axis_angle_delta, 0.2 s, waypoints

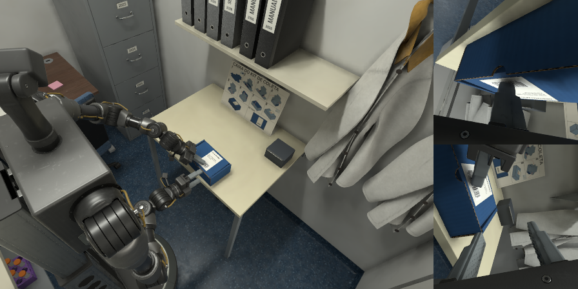R 475 -80 133, 99 0 -14, 14 0 99, 59. L 563 -3 86, 49 -59 -64, 77 64 0, 0. Base. Camera 76 -571 1138, 46 45 -77, 74 -67 5

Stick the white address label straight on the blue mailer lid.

right position: 0.0 0.0 0.0
left position: 0.0 0.0 -0.2; rotation: 0.55 0.83 -0.06 0.2
base: 0.0 0.0 0.0
